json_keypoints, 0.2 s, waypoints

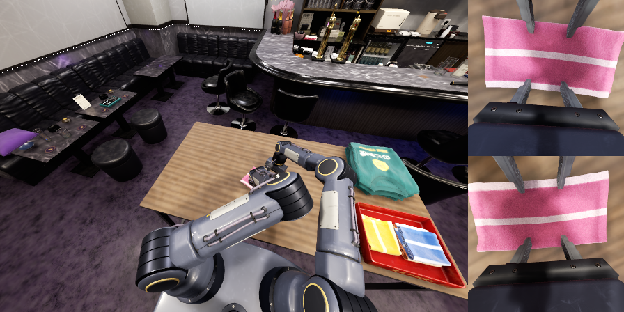R 586 -68 29, -22 11 -97, 45 89 0, 60. L 487 -19 30, 22 -11 -97, -45 -89 0, 60. Base. Camera 49 18 821, 62 16 -76, 25 -97 0
{"right": {"points": [611.6, -82.0, 145.6, 567.6, -104.1, 29.1, 603.8, -32.6, 29.4]}, "left": {"points": [460.9, -5.8, 146.6, 469.4, -54.8, 30.4, 505.0, 16.4, 30.2]}, "base": [0.0, 0.0, 0.000]}

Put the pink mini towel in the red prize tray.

{"right": {"points": [611.2, -81.9, 146.3, 567.2, -104.0, 29.8, 603.4, -32.6, 30.1]}, "left": {"points": [461.2, -5.1, 146.0, 469.8, -54.1, 29.8, 505.3, 17.1, 29.7]}}
